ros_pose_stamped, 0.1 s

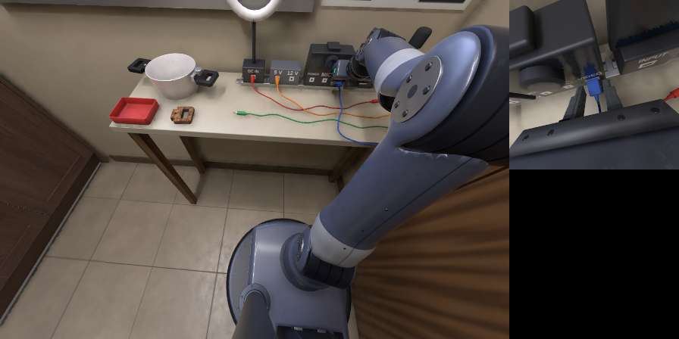R 613 -90 853, 66 0 -75, 0 -100 0, 32. Base. Camera 8 159 1228, 51 4 -86, 8 -100 0
pose: {position: {x: 0.6129, y: -0.0901, z: 0.8527}, orientation: {x: 0.936, y: -0.001, z: 0.351, w: 0.001}}
gripper: {position: 0.0319}
base: {forward: 0.0000, left: 0.0000, turn_left: 0.000}

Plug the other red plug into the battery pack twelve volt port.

pose: {position: {x: 0.6067, y: -0.0905, z: 0.8600}, orientation: {x: 0.936, y: -0.001, z: 0.351, w: 0.001}}
